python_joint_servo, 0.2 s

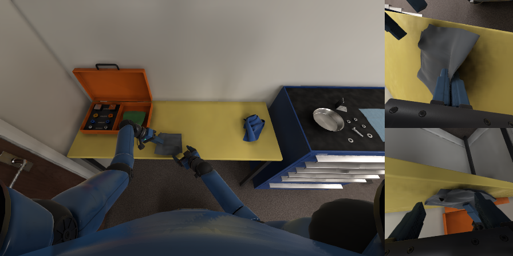R joints -32 -6 84 15 -24 -18, 472 61 39, 62 52 -58, -64 77 0, 90. L joints 14 24 50 39 -87 -20, 547 192 32, 1 -64 -77, -1 77 -64, 7. Torso joints 774. Base. Head 0 57. Camera 100 0 887, 54 0 -84, 0 -100 0
right.servo_j([-0.566, -0.111, 1.465, 0.259, -0.419, -0.312])
right.gripper.move(0.090)
left.servo_j([0.251, 0.426, 0.878, 0.675, -1.515, -0.355])
left.gripper.move(0.007)
torso.move(0.774)
base.move(0.000, 0.000, 0.000)
head.move(0.000, 1.001)

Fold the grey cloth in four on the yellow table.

left.servo_j([0.282, 0.420, 0.854, 0.730, -1.499, -0.372])
